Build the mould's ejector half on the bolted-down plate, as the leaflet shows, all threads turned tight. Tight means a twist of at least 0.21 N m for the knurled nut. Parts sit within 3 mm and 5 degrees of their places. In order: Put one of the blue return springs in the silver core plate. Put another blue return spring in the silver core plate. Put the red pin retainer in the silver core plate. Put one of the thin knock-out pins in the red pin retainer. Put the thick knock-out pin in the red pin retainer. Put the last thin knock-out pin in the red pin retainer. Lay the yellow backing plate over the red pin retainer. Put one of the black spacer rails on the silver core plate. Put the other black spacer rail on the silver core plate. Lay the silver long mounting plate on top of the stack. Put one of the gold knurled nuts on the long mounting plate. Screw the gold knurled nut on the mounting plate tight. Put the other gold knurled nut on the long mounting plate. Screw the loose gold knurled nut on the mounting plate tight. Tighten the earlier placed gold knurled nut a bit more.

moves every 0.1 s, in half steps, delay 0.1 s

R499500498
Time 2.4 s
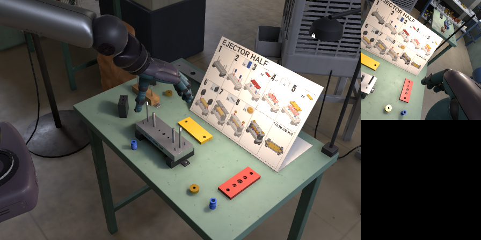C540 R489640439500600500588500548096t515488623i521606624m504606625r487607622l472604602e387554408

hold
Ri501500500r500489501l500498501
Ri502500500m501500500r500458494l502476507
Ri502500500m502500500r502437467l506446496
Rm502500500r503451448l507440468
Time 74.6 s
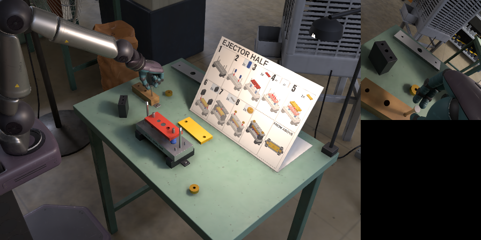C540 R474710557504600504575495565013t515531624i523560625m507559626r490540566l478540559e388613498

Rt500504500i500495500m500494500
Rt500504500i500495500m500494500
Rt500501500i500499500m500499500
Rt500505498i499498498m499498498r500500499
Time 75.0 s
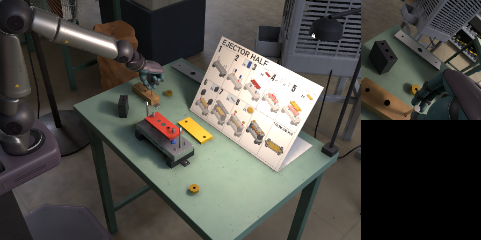C540 R474711557504600504575495565005t515534625i524556626m507552626r490540566l478540559e388613498

Rt500508497i499497498r500500497l501500497
hold
Ri499495499m500497499r500500497
Rt501506499r500500497l500500498
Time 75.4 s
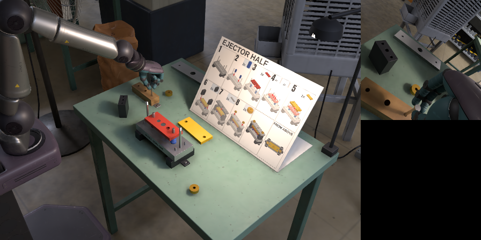C540 R474711557504600504575495565003t515536624i524556625m506552625r490540564l479540557e388613498

R500496498r500500497l500500498
R500478498
R501458496r500501497l500501498
R501436486499502498500
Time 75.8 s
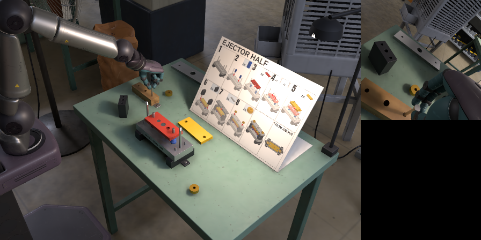C540 R474709557504600504575495565003t515536624i524556626m506551625r490540560l479540554e388613498

R505424468500504498500
R513430435500510500500
R521440402500514500500m500499500r500501499l500501499
R527452379500516500500
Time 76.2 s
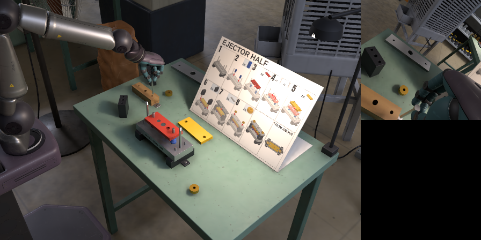C540 R476698550505600503578494563003t515536624i524556626m506551625r490541558l478541553e382612496

R527456371500518498500
R528458367500518498500
R527456369500518498500
R530456367500518500500
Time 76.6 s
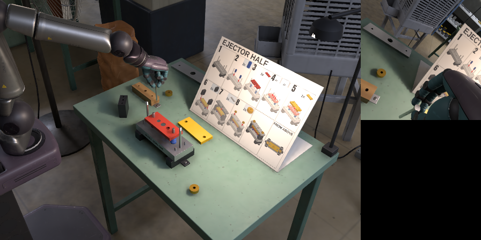C540 R481691529506600503583494555003t515536624i524556626m506552625r490541558l478542552e376611494

R530456367500518500500
R530458367500518498500
R529460369500518498500
R528474375500518498500
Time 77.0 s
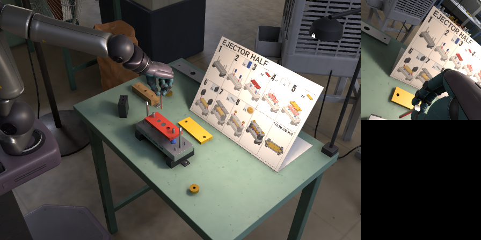C540 R486684508506600503589493546003t515536624i524556626m506552625r490541558l478542552e375611493

R523494386500516500500
R516522417500512500500
R510538451
R503536478
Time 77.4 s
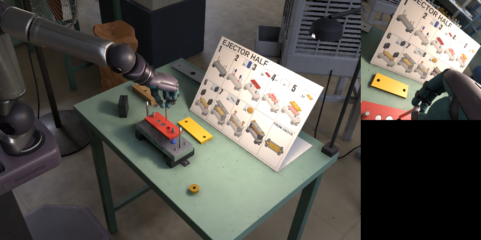C540 R490683491507600503592493538003t515536624i524556626m506552625r490541558l478542552e378611492

hold
Ri499494498r500501499
hold
hold
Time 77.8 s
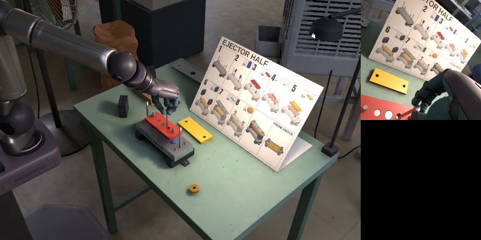C540 R491687489507600503592492538003t515536624i524556626m506552625r490542557l478542552e380612491

hold
hold
hold
R500498502
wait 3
R500500500
R502502500
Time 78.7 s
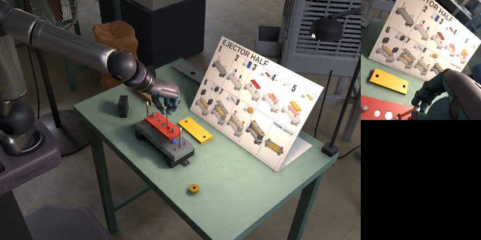C540 R491687489507600502592492538003t515536624i524556626m506552625r490542557l478542552e380612491

R502508500
R500512500
R498516500
R499516498
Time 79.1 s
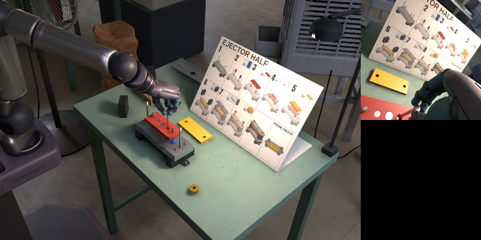C540 R491688490507600503592492538003t515536624i524556626m506552625r490542557l478542552e381612491

hold
Rt502507498
hold
R498500500
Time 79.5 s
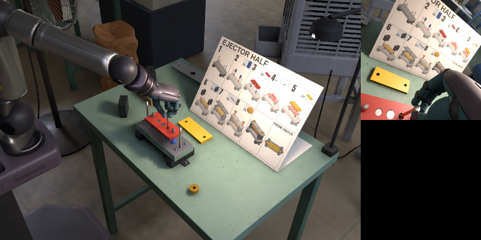C540 R491690489507600503592493538003t515536624i524556626m506552625r490542557l478542552e382612491

Rt501506498m500500499r499500500
Rt501505499i499495499r500500501l501499501
R498508500r500500502
R498522500i499495498m500499500
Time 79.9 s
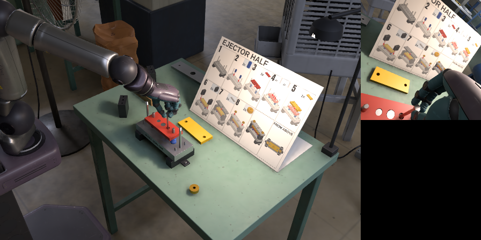C540 R491690489507600503592492538004t515536624i524556626m506552625r490542558l478541553e382612491

R498536500l500500501
R500540500e513504489
R500536500
R498530500
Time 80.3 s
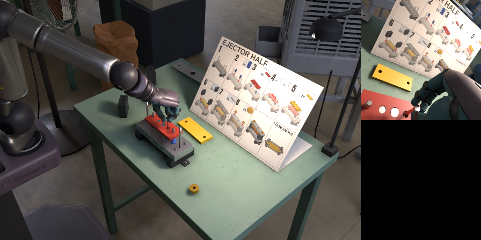C540 R491696489507600502592493538003t515535625i524556626m506552625r490542559l478541554e383612490

R498528500
R498530500
R498528500
hold
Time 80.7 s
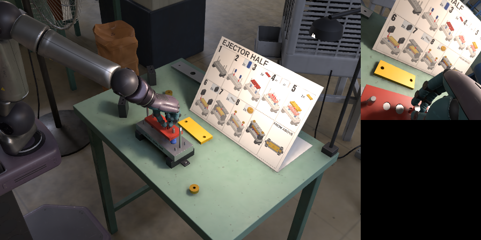C540 R491701489507600502592493538003t515535625i524556626m506552625r490542559l478541554e385613489

R500508500
hold
hold
Rt501504499i499497499
R500496500t500501500i500499500
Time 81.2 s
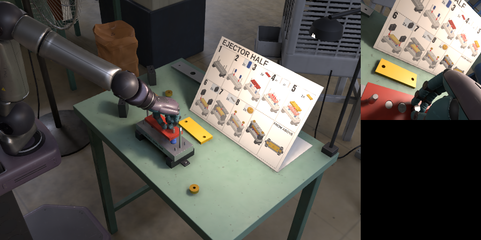C540 R491703489507600503592493538003t515535625i524556626m506552625r490542559l478541554e386613489

R501478502t500499500i500501500m500501500
R510460511500498500500t500497500i500503500m500504500
R535460535500490502500t500495500i500505500m500506500
R563474562499480504500t500484499i500515500m500517500r500500502l500499502
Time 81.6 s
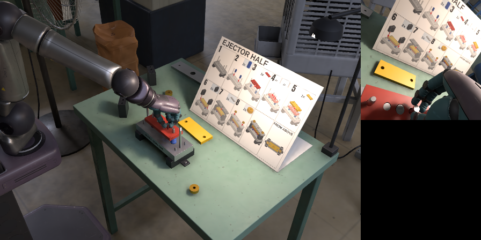C540 R492700490507600502592493538007t515533625i524557626m506553625r490542559l478541554e386613489

R585496582499474506500t500474499i500523500m500529500r500500503l501498503
R592512588497472505500t500472499i499529499m500531500r500501503
R583540582497474503500t500482500m500522500r500500502l501499503
R570568570497476503500r500500502l500500502
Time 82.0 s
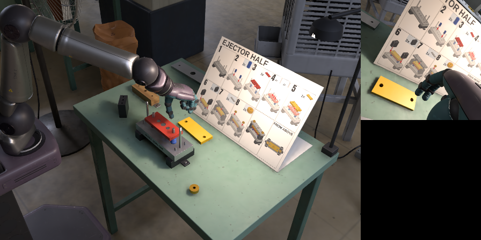C540 R503698502504600502587496549058t515509624i524582626m506582626r490542562l479539556e397616489

R552596549500482502500t500498500i500504500
R533610533r500499501l500500501
R517600516500494500500r500499501l500500501
R506580508
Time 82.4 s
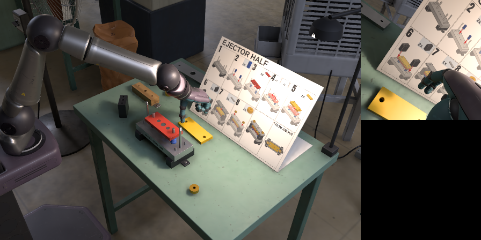C540 R513711511501600501581498559077t515501624i524593625m506592626r490542564l479539558e413623489

R501548502r500499501
hold
Rr500499501
hold
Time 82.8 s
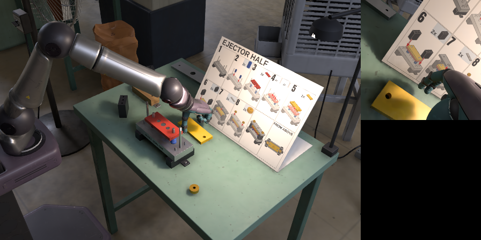C540 R515722512501600501580498560077t515501624i524593625m506592626r490541565l479539559e418626488

hold
R498514501t500505500i500495500m500495500
R498528501
R496536501t500505500i500495500m500495500
R498530501t500505500i500495500m500495500
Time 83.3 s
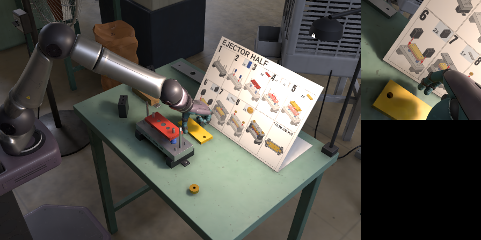C540 R514724513502600501580498560070t515504624i524589625m506589626r490540566l479539559e419627487

R498518500t500505500i500495500m500495500
R498508500t500505500i500495500m500495500
Ri500495500m500495500
Rt500506500i500495500m500495500
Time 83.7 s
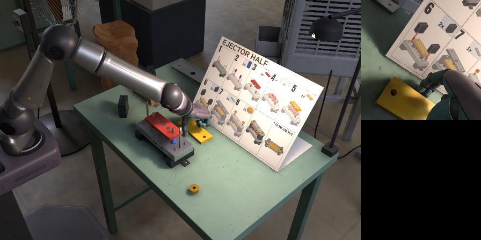C540 R514727513501600501580498560061t515507624i524583625m506583626r490540566l479539559e420628487

Ri500495500m500495500
R498508500502500499500i500499500m500495500
Rt500506500m501500500
Rt500507500i500497500m500497499
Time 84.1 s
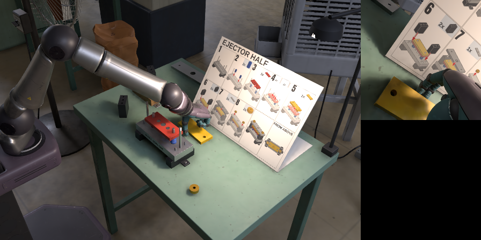C540 R514727513502600501580498560056t515508624i524579625m506579626r490540566l479539559e420628487

Rt501519499i499491499m500491498r500500498l500501498
Rt502530495i499485497m499486496r500500497l501500497
Rt502532494i499485497m500486496r500500497l501501497
Rt502534493i499484497m500484496r500500497l501501498
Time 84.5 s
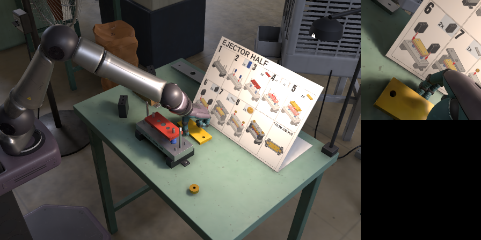C540 R514727513501600501580499560049t515512624i524576625m506576625r490540563l479539557e420628487

R500502502r500500497l500500498
R500496502r500500497l500500498
R500478500r500500497l500500498
R499458498
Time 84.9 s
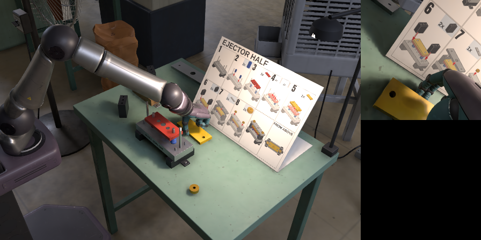C540 R514727513501600501580499560048t515512624i524575625m507575625r491540560l479540554e420628487

R499430498r500501498l500501498
R495410495
R489396493
R485394492t503533492m499484495r499501499l500501499
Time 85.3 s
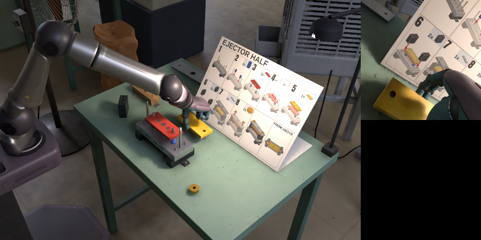C540 R514717512502600502580498560048t515513624i524576625m507576626r491541558l479541552e416625487

R478392489498498500500
R469394482
R452400470500496500500r500501499
R436410458
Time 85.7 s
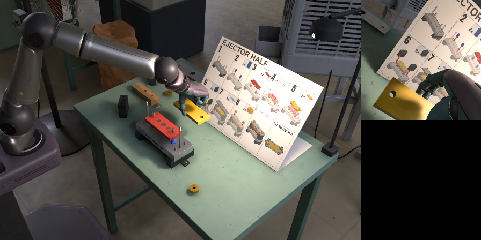C540 R511700510502600501580498561048t515513624i524576625m507576626r490542557l478542551e408620489

R416430445500496500500
R404452438500494500500
R404482438
R411508444500494500500
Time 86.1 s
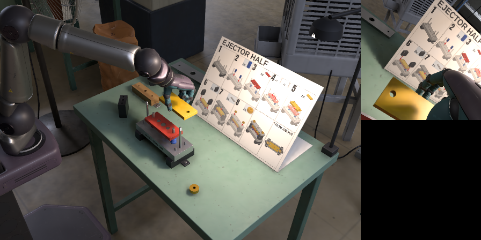C540 R497690501502600501578497563048t515513624i524576625m507576626r490542556l478542551e394615488

R437532460
R462542477
R484534490
hold
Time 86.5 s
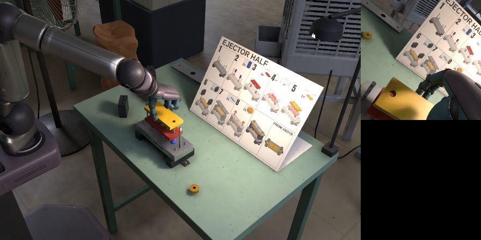C540 R488695495503600501577497564048t515513624i524576625m507576626r490542556l478542551e387613488

hold
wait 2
R498496500
R498498501
R498502501
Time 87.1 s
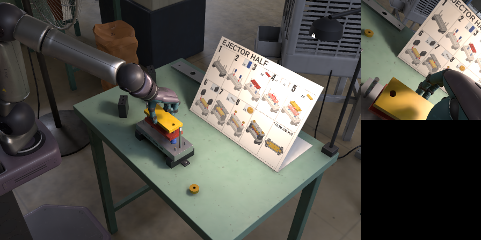C540 R488697494502600501577497564048t515513624i524576625m507576626r490542556l478542551e387613488

R498506501
R498508500
R498506500
R498504500
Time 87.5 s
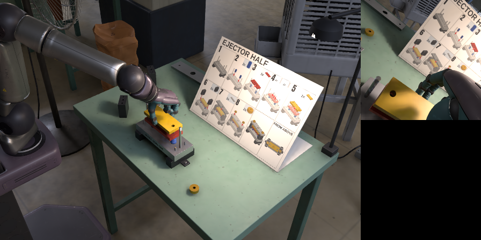C540 R488699495502600501577497564048t515513624i524576625m507576626r490542556l478542551e388613487

R498500500
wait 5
R496494499
hold
hold
R496506499
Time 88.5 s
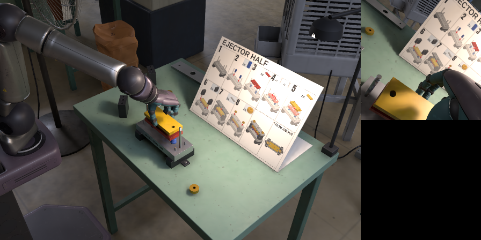C540 R488700495502600501577497564048t515513624i524576625m507576626r490542556l478542551e388613487

R497516497
R497516497
hold
hold
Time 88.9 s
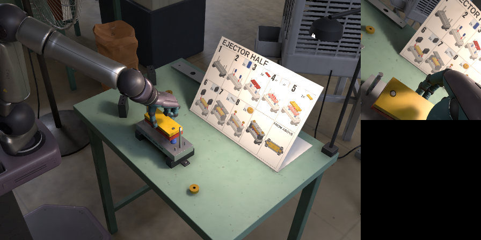C540 R488702495502600501577497564048t515513624i524576625m507576626r490542556l478542551e389613487

hold
hold
R498498500t501517498i499492499m500491498
R498494500t500499500i500499500m500499500
R496476499t500498500i500502500m500502500
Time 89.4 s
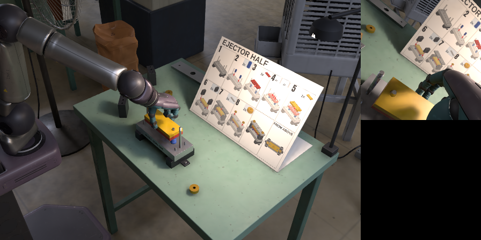C540 R488703494502600501577497564049t515513624i524577626m507577626r490542556l478542551e389614487

R493454504500496500500t500496500i500504500m500504500
R476442523500486500500t500492499i500510499m500510499r500499502l500499501
R458446546500476500500t500487500i500516500m500516500r500497503l500500503
R438468570500464500500t500490500r500499506l501498505
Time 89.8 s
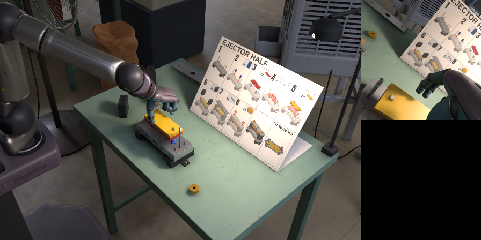C540 R486696496502600501574497567064t515506624i524585625m507585626r490541557l478541552e387613488

R426494585500456500500t500495500m499507500r500499504l500499503
R418512594500450502500r500500503l501498503
R417518597500448502500t500501500r500500502l501499503
R415520597500448502500r500500502
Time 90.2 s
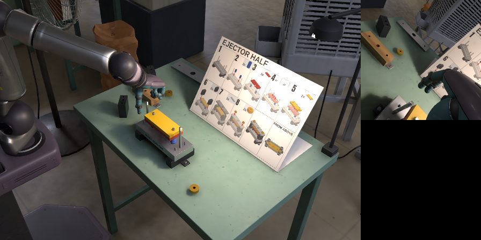C540 R474695510502600501555498583081t515499624i524594626m506595626r490540562l479539557e380612490

R415522597502448500500r500500502l500500502
R415522597502448500500r500500502
R415524597502448500500l500500501
R421536590500452500500
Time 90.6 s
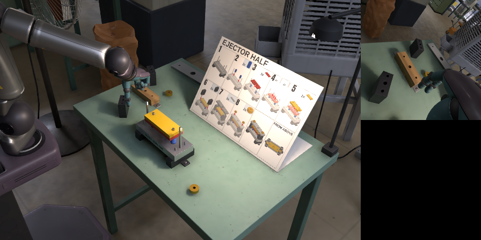C540 R460698526501600502528498596081t515499624i524594626m506595626r490540565l479539559e375611492

R430548580500458502500r500500501
R450556556500470502500
R472554532
R487540513502492500500
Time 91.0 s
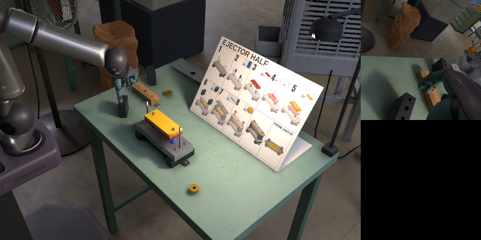C540 R449706539500600501506499600081t515499624i524594626m506595626r490540566l479539559e376611492

R495520503
hold
hold
hold
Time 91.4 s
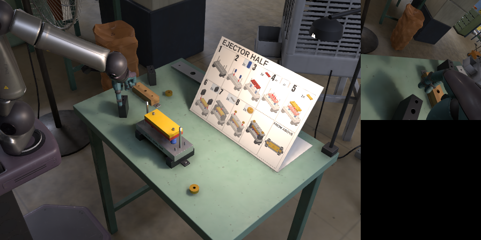C540 R448710540500600502504498600081t515499624i524594626m506595626r490540566l479539560e379612492

hold
hold
R500500498
R502500499
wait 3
R498516500t500505500i500496500m500496500
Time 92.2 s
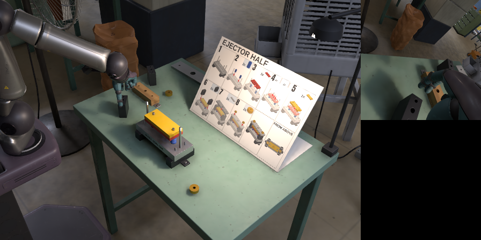C540 R448710540500600502504498600081t515499624i524594626m506595626r490540566l479539560e379612492

R498532500
R498540500t500505500i500496500m500496500
R500536500t500505500i500496500m500495500
R498524500t500505500i500496500
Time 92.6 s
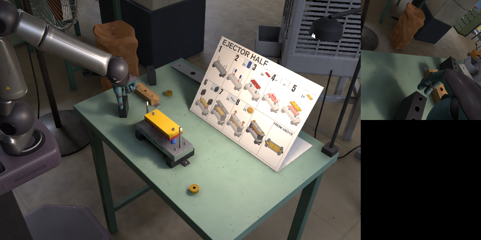C540 R448715540500600502504498600071t515504624i524590626m506590626r490540566l479539560e382612492

Rt500505500i500496500m500495500
Rt500505500i500496500m500495500
Rt500504500i500496500m500495500
Rt500499500i500495500m500495500
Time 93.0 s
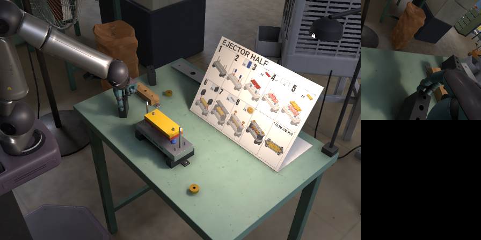C540 R448717540500600502504498600060t515510624i524585626m506584626r490540566l479539560e384612492

Rt500499500i500495500m500498500
Rt500501500i499500500
Rt500514499i499495499m500494498r500501498l500500499
Rt501526497i499489499m500488497r500500497l501500497
Rt502533494i499484498m500484496r500500497
R500498498t502531494r500500497l501501497
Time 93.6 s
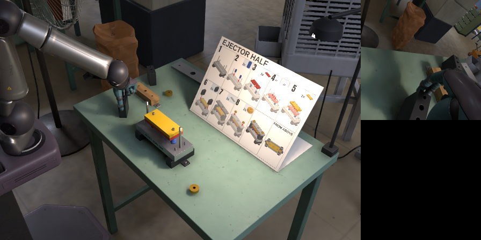C540 R448717540500600502504498600055t515512624i524581625m506581625r490540564l479539558e384612492

R500494498t502532493i499483498m500482496r500500497
R500474498r500500497l500500498
R501450496500502500500t502532493r500500497l500500498
R506420491500506498500
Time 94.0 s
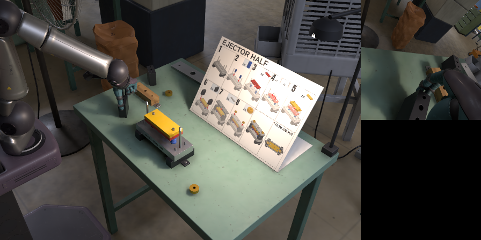C540 R448716540500600502504498600054t515512625i524581626m506581626r490540560l479540555e384612492

R512396482500514500500r500501497l500501498
R524388469500524500500
R536388453500536500500
R550392436500550500500r499501499l500501499
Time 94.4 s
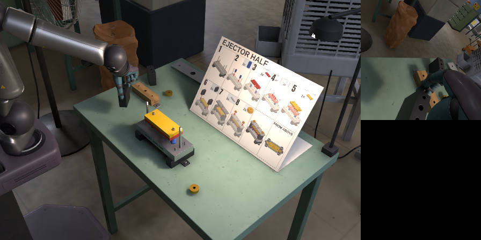C540 R451700537500600502513498599054t515512625i524581626m507581626r491541557l479541552e375611493

R561398424500560500500
R567402415500568500500
R570406412500572500500r500501499l500501499
R573416410500572500500
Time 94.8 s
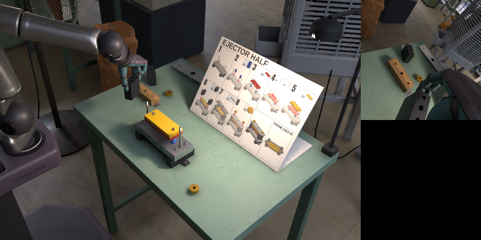C540 R461684525501600502545498589054t515512625i524581626m506581626r490542557l478541552e367611493

R570434414500570498500
R553476434500552498500
R533514458500532498500
R513526480
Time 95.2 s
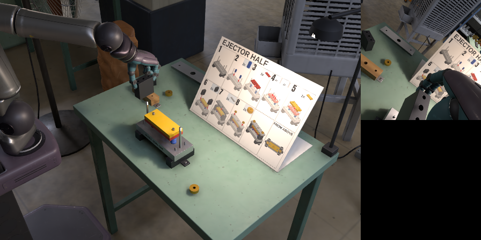C540 R472676512502600502574498567054t515512625i524581626m506581626r490542556l478542551e366611494

R504518493
hold
hold
hold
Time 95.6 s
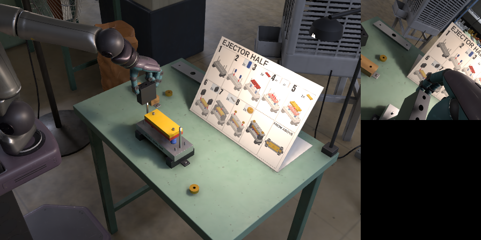C540 R473680510502600502576497565054t515512625i524581626m506581626r490542556l478542551e367611493

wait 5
R498498501500500502500
R498502501
R498506501
R498508500500502502500
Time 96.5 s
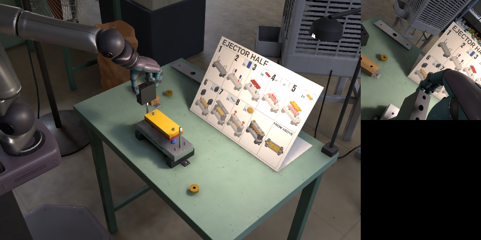C540 R473680511501600501576498565054t515512625i524581626m506581626r490542556l478542551e368611493

R498508500
R498508500t503533492r500501500
hold
hold
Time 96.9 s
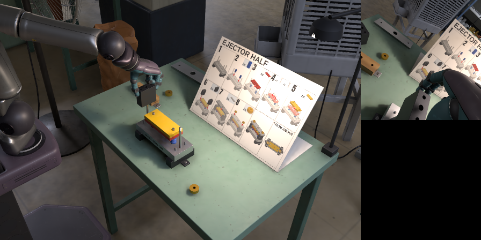C540 R473683511500600501577499564054t516512625i524581626m506581626r490543556l478542551e368611493

hold
hold
R499514498500498500500
R499534498502498500500
R499554498502498500500
